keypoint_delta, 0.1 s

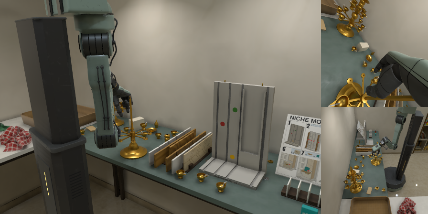R -222 446 1402, 19 98 -7, 39 -1 92, 33, tips 20 20 149, 20 92 150, 8 53 89, -14 48 79. Base. Camera 1484, -1 29 96, 100 3 0

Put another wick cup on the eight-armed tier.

R556490523486502509489502497t500500500i500500500m500500500r500500500 B500500500
